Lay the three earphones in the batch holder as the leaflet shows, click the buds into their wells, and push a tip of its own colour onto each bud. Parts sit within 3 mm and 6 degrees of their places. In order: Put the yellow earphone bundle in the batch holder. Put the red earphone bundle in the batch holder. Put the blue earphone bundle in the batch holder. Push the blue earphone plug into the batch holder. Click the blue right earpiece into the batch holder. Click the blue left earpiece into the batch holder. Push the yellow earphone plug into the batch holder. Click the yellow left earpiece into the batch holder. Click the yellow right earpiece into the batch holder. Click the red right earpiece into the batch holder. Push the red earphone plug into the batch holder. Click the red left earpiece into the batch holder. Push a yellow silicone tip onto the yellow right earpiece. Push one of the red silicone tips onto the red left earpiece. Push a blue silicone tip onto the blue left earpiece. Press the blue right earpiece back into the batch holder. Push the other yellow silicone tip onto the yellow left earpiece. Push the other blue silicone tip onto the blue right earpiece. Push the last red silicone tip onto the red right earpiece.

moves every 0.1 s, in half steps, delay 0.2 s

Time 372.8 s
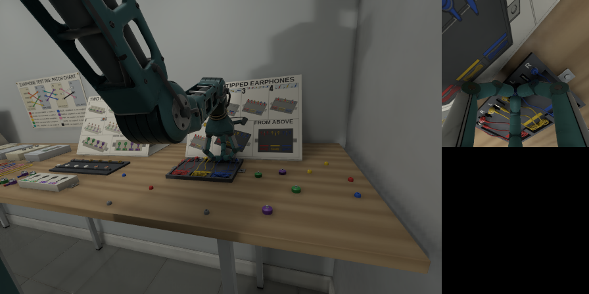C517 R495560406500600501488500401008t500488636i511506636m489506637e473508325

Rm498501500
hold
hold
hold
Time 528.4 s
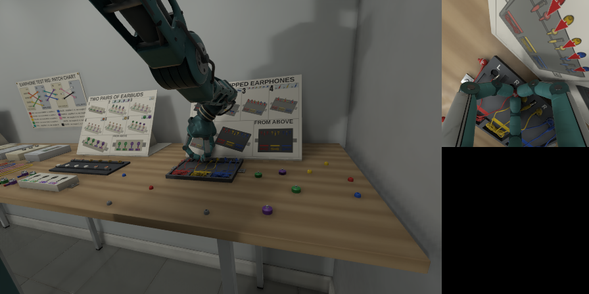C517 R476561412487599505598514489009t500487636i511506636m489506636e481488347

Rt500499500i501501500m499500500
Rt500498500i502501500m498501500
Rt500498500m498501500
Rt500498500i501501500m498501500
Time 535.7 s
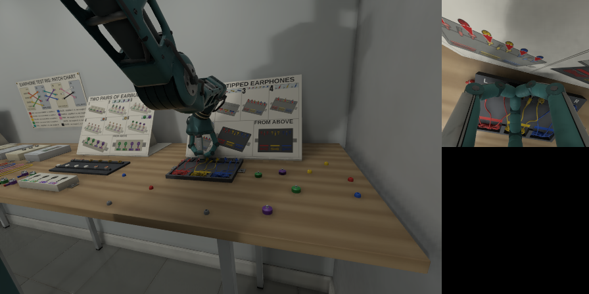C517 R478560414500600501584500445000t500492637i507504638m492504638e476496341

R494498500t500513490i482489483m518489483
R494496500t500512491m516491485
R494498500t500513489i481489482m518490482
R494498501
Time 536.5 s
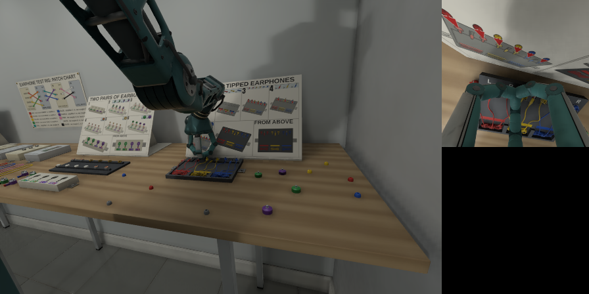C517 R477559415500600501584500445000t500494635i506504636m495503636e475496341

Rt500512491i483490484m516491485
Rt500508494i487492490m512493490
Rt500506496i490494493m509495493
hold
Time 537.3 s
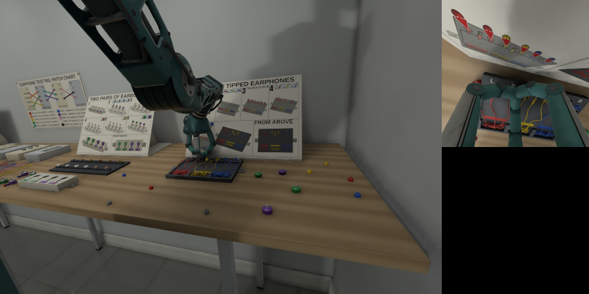C517 R476559415500600501584500445000t500494636i506504637m495503636e475496341

R489486490t500506496i490494493m509495493
R489498490t500507495i488493491m511494491
R492512494t500509493i486492488m512493489
R498514499t500510492i485491486m514492487
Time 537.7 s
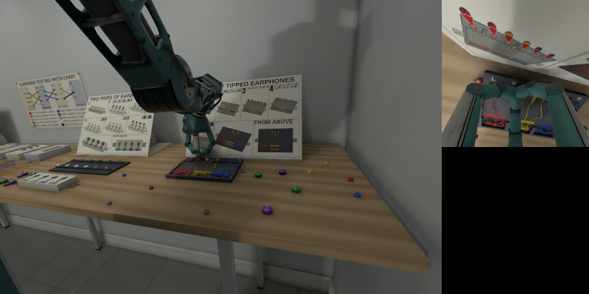C517 R475558414500600501584500445000t500494636i506504637m495503636e474498340

Rt500510493i485491488m514492488
Rt500507495i488493491m511494491
Rt500505497i492495494m507496495
Rt500503499i495497497m505497497
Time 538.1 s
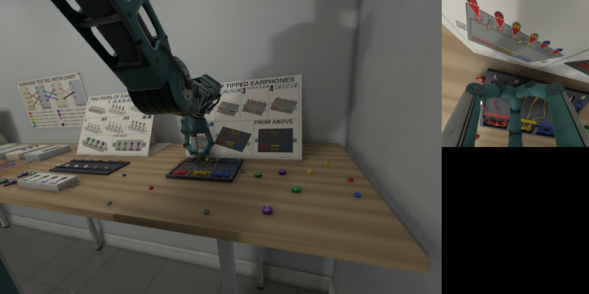C517 R474558413500600501584501445000t500494635i506504636m494503636e474498339

hold
R500510498
R500514498t500504498i493496495m506497496
R500520498i492496495m507496496
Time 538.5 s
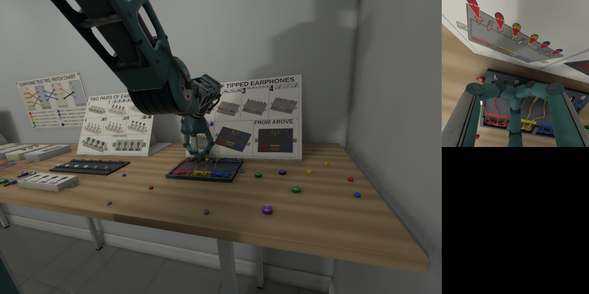C517 R474558413500600501584501445000t500493636i507504637m494503636e474498339

R500522498t500505497i492495494m507496495
R500524500i491495494m508495495
Rt500506497m509495494
Ri490494493
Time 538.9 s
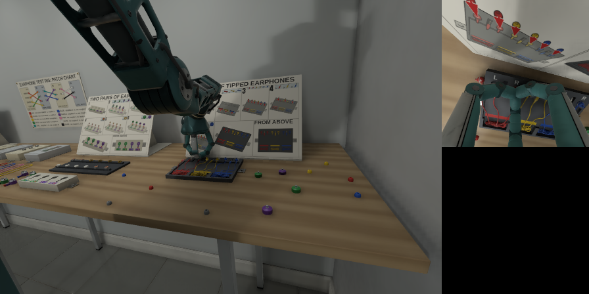C517 R474559413500600502584501445000t500493635i506504636m494504636e474498339

R500516498t500507497i489494493m510494494
R500508498t500507496i489493492m511494493
R500502500t500506497i490494493m509495494
R500496500i491495494m509495494
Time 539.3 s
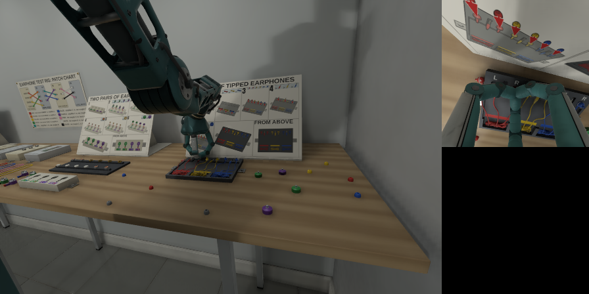C517 R474559413500600502584501445000t500493635i506504636m494504635e474498339

Ri490494493
Rt500507496i489494492m510494493
Rt500508495i489493491m511494492
R500498500m511493491
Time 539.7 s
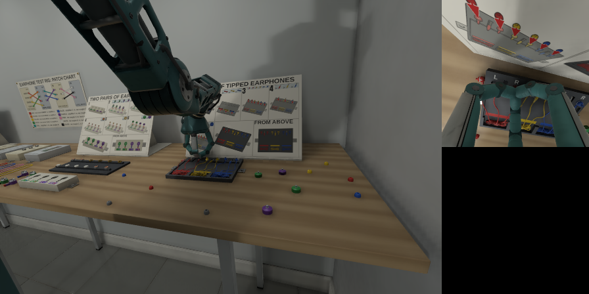C517 R474558413500600501584500445000t500493636i506504637m494504636e474498339

Rt500509494i487493490m512493490
Ri487492489
Rt500509493i486492488m513492489
R500506500t500506496i490495493m509495493
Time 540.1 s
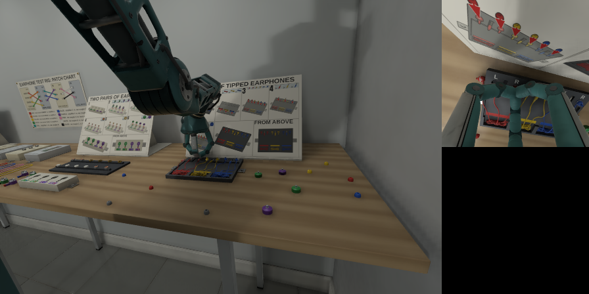C517 R474558413500600501584500445000t500493636i506504637m494503636e474498339

R500510500t500502499i496498497m503498498
Rt500501499i497498498m502499498
Rt500502498i495497496m504498497
Rt500503498i494496495m505497496
Rt500504498i493496495m506496496
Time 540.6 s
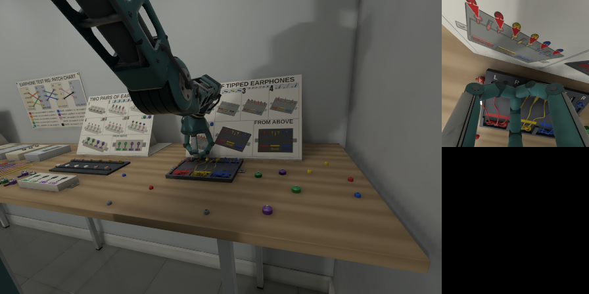C517 R474559413500600501584501445000t500493636i507504637m494504636e474498339

Rt500505498i492496495m507496496
Rt500506497i492495494m508495495
hold
R500504498t500502499i495497496m505497497
R500502498t500496500i502501498m498501499
R500500500t500492501i507504500m493504500
Rt500492501
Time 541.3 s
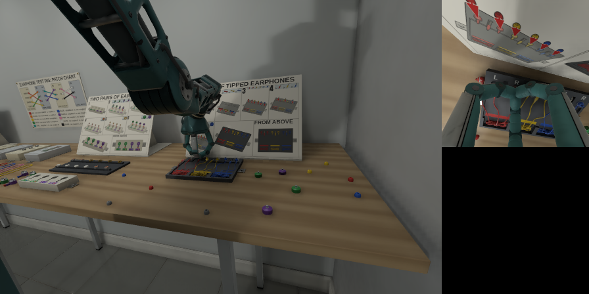C517 R474559413500600501584501445000t500493635i507504637m494504636e474498339

R500494500i505503501
R500492498
R500490500
R500490500
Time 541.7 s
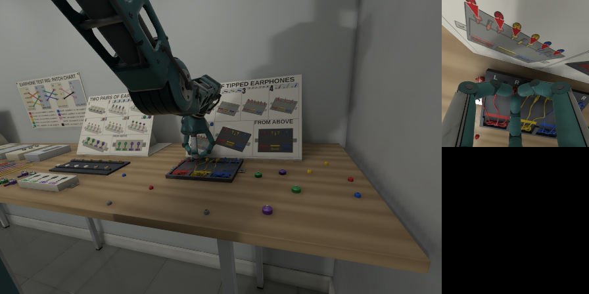C517 R474558413500600501584500445013t500485636i513507636m488507636e474498339

hold
hold
hold
R481482490500516500500t500498500i502501500m498501500
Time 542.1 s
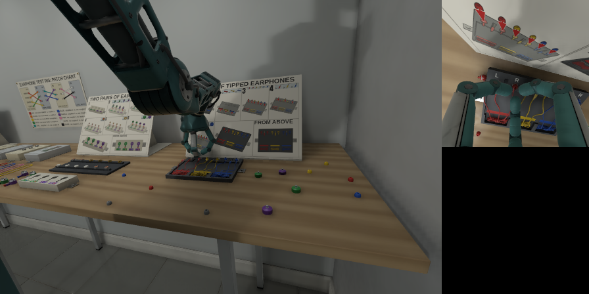C517 R474557413500600501584500445014t500484636i514508637m487508636e474498339

R464468482500532500500
R457470478500538500500
R464480482500532500500
R479492489498520500500
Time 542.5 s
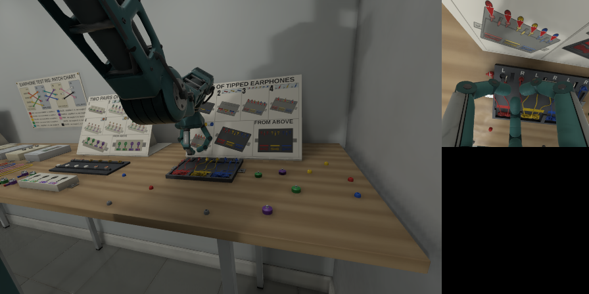C517 R470552411500600501575501434018t500483636i515509637m485508636e471501335

hold
hold
hold
R500498500
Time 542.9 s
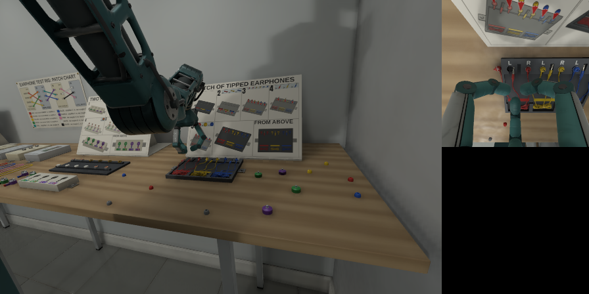C517 R466551409500600500566500425019t500482636i515509637m485509636e468505331

hold
hold
hold
R498510507506530499500
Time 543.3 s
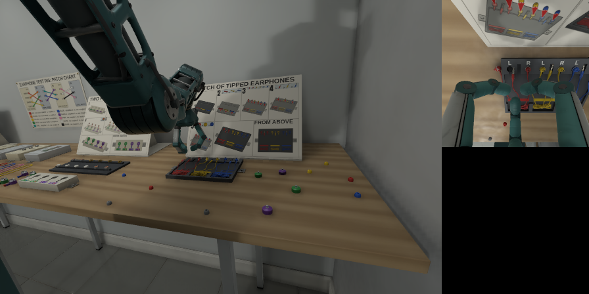C517 R466551409500600500566500425019t500482636i515509637m485509636e468505332

R497520511514562497500
R494526510516576498500
R494524508516574500500
R495530505512552499500
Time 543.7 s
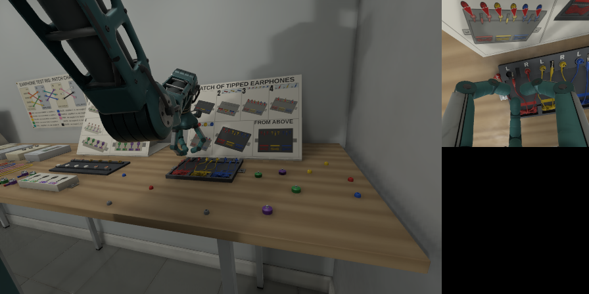C517 R465553411502600505543504410019t500482636i515509637m485509636e466507328

R497536505508526498500
R500530502
R500518500502502500500
R500510500
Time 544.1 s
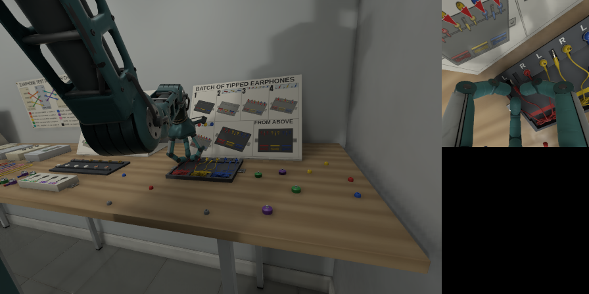C517 R465560412505599511513511401019t500482636i515509637m485509636e462510323

hold
Rm499500501
Rm499500502
R500504500
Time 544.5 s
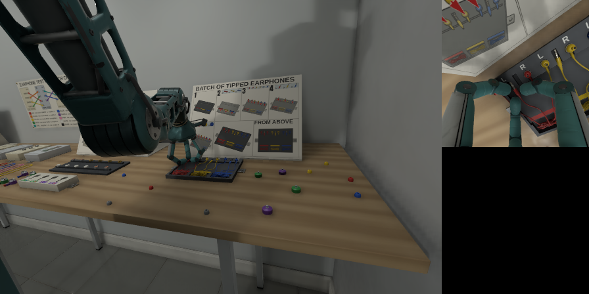C517 R465561412505599512513511401018t500482636i515509637m486508635e462510322

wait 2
Rm499501502
Rt500503501i497498500m501499502
Rt500505500i495497500m503498501
Rt500505500m504498501
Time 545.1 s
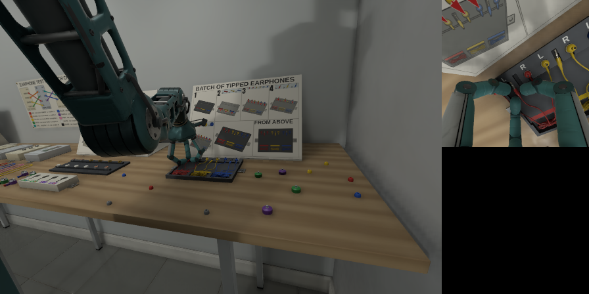C517 R465561412504599512513511401018t500482636i515509637m486508636e462510322

Rt500505500i495497500m504498500
Rt500504500i495497500m504498500
Rt500499500i499500500m504498500
Rt500501499i498499498m502499499
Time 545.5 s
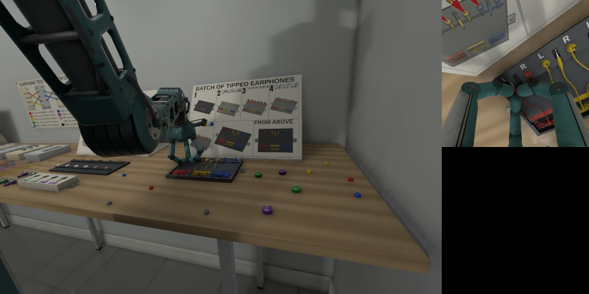C517 R464561412504599512513511401007t500488637i510506637m490506636e462510322

Rt500504497i495497496m505497496
R502506500i494496496
hold
hold
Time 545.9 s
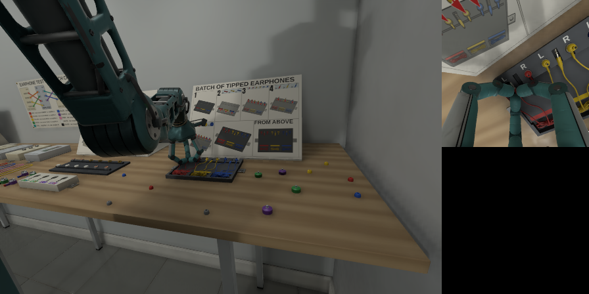C517 R464561412504599512513511401006t500489636i510506636m491505636e462510322

R502490500505496497500
R506478499511492495500
R514480498515490494500
R523490500515490494500
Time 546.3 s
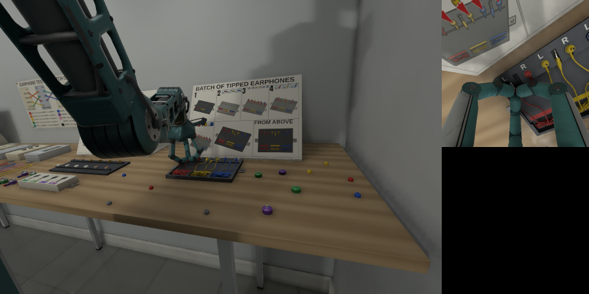C517 R465560412505599514514514402005t500489636i509505636m491505636e462511322

R518508499511492495500
R508520500
R500520500
R499510502
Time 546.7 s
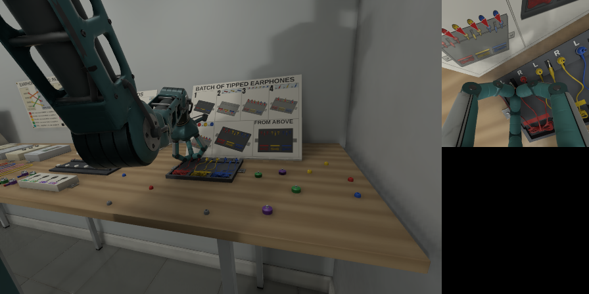C517 R468560412508597524521522405005t500489636i509505636m491505636e463513316

R500504500
hold
hold
hold
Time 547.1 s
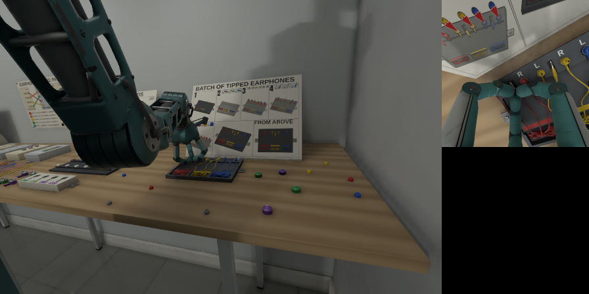C517 R468561413508597524521522405005t500489636i509505636m491505636e463513316

hold
Rt500502499i497498499m502499499
Rt500499500i499500500m501500500
Ri501500500m499501500
R500502500t500498500i502501500m498501500
Rt500497500i503501500m498501500
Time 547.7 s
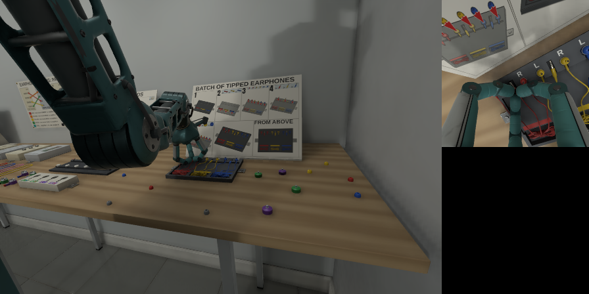C517 R468561413508597524521522405006t500488637i510506636m490506637e463513316

Rt500497500i503502501m497502500
Ri504502501
Ri504502501
hold
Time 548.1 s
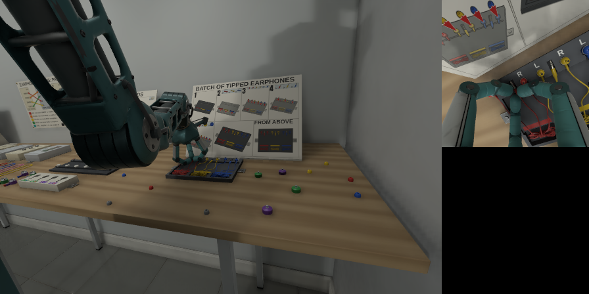C517 R468561413508597524521522405010t500485637i511506636m489507637e463513316

Ri503502501
hold
hold
hold
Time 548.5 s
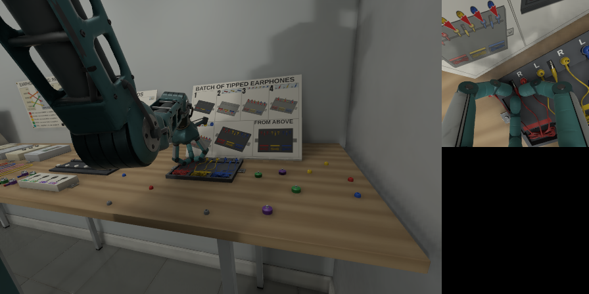C517 R468561413508597524521522405014t500485637i514508636m487508636e463513316

hold
R500492500i501500501
R500484500
R500486500i499500501
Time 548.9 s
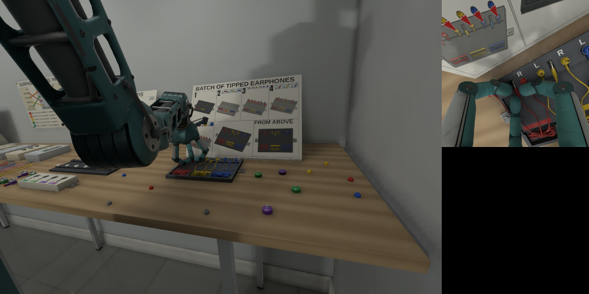C517 R468561413508597524521521405015t500485637i515508636m487508637e463513316

Ri499499500
hold
hold
R494478500492484500500t500498500i501501500m498501500
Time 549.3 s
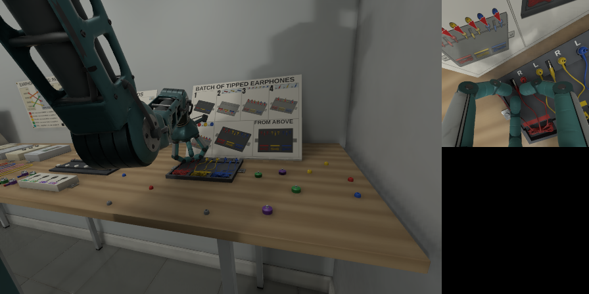C517 R468559413508597524521521405015t500485637i515508637m487508637e463513316

R487460497481466499500
R481460499475448500500t500498500
R478478495469440502500
R480486495474446503500
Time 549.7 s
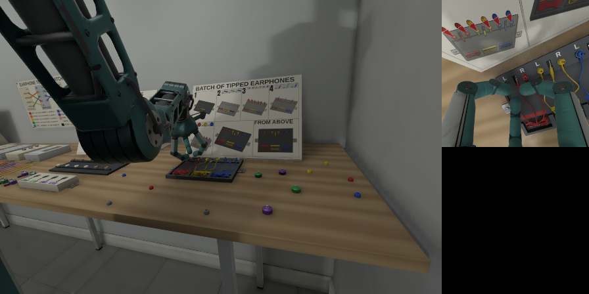C517 R467555412506598519532516406017t500483637i515509637m486508637e464511320

R483488496481458505500
R489492497489478505500
R496496499496492501500
hold
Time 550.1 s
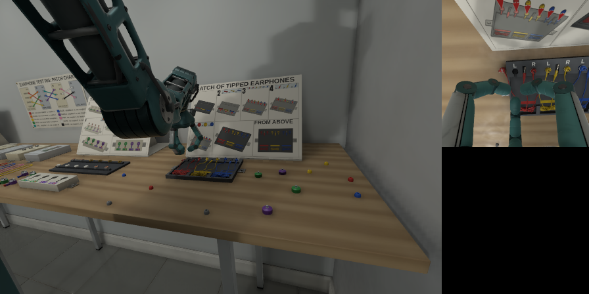C517 R462551411501600502564501423019t500482637i515509637m485509637e466505331

hold
hold
R499510513495478489500t500506500i495497500m504497500
R496516526488456476500
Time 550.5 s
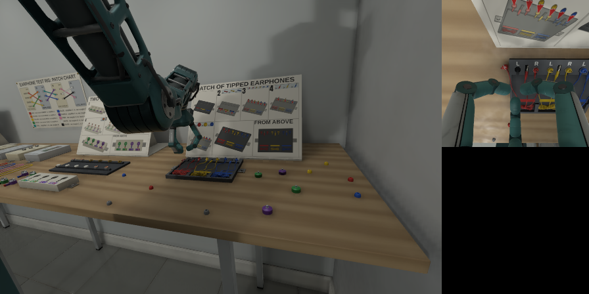C517 R462551411500600501567500426019t500482637i515509637m485509637e466504333

R494516534484442471500t500505500m505497500
R494518533482442471500t500505500i495497500m505497500
R496520524484454477500t500504500i495497500m505497500
R498524515488468485500t500505500i495497500m505497500
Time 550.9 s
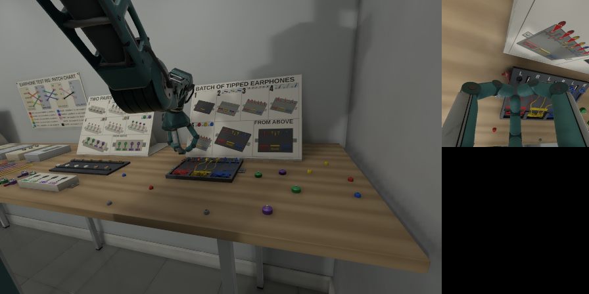C517 R462554416520598494587480455006t500489637i510506637m490506637e463493346

R500528506492484494500t500505500i495497499m505497500
R498526500498494499500t500503498i496498497m504498497
R500518500t500504497i495497496m505497496
R500510500i494497496
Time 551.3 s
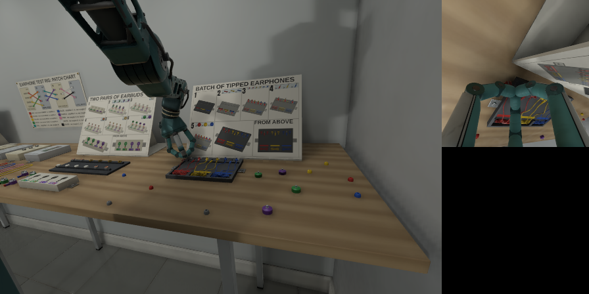C517 R462559418528596491591471470000t500492638i507504639m493504639e461484354

R500504500
R498504499t500505497i492495494m508496495
R494504500t500507496i490494492m510494493
R490504501m509495493
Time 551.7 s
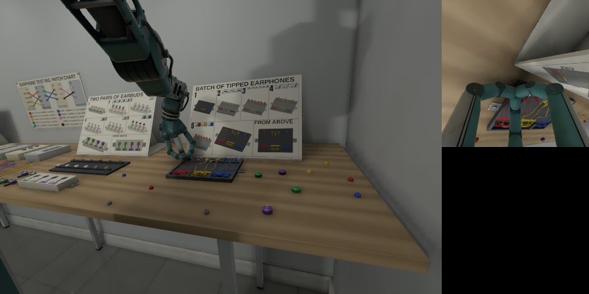C517 R461560419528596491591471470000t500493636i507504638m493504637e461482355

R487504499t500503498i495497496m504497496
R487504497t500502499i496498497m503498498
R489504497t500501499
R489502497t500504497i493496495m507496495
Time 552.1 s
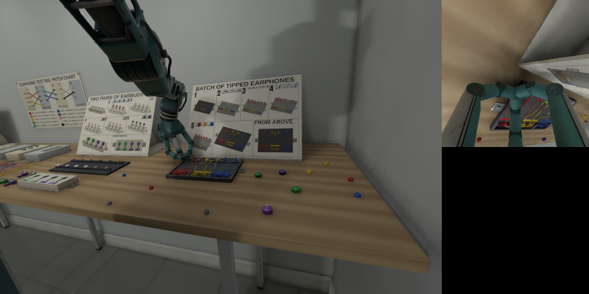C517 R459561419527596492591471470000t500493636i507504637m493504637e460482355

R487502497t500510493i486492488m514492488
R487502497t500515488i480488480m519489481
R487500499m519489481
R489500499t500515489
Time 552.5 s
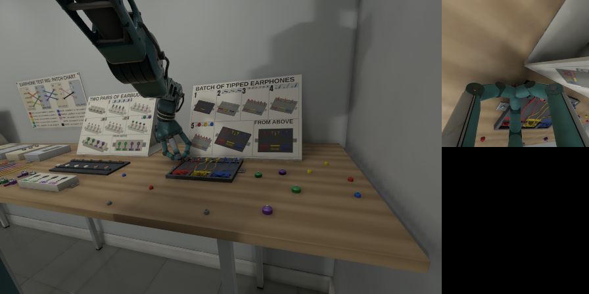C517 R456561418527596491591471470000t500494636i506503637m494503637e459483354

R491500498i480489481m519489482
R493500498
hold
R500498498t500511491i484491486m515491486
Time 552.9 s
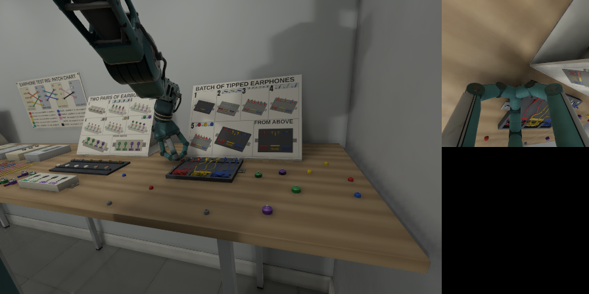C517 R455561418527596491591471470000t500494636i506503637m494503637e458483354

R500490500t500507495i489494491m510494492
R500484500t500503498i495497496m505497496
R500488500t500501499i497499498m502499498
Rt500501499
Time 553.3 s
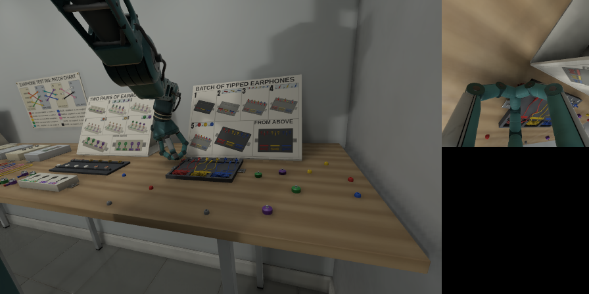C517 R454560418527596491591471470000t500494636i506503637m494503637e458484354

Ri497498497
hold
hold
hold
